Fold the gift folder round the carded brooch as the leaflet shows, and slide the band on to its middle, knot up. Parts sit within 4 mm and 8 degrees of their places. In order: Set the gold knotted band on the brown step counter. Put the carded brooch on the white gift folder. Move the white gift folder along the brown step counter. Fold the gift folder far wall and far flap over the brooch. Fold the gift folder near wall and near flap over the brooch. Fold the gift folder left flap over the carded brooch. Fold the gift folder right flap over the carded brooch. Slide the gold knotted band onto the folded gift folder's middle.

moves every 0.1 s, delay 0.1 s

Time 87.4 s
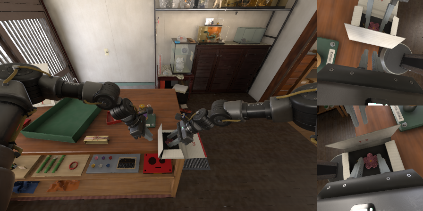C538 R513638345433574501501500600039e602552310 L491629345550587501501500400013e400547333

R505502497
R502504498
hold
R500501500
hold
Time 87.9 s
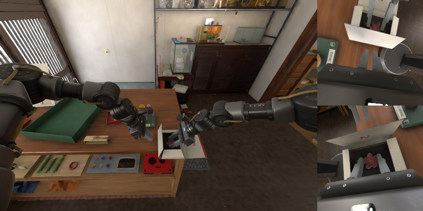C538 R515639345433574500499500600039e603552310 L491629345550587501501500400013e400547333

hold
R500500500500500500512
hold
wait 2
R503497500500500502500
R509491500500500504500
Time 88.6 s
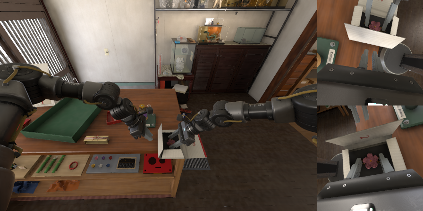C538 R515639345433574500499500600051e603552310 L491629345550587501501500400013e400547333

R515490500500500506500
R518495500500500507500
R517502499500500507489
R514505500500500507500
R509506501500500505500
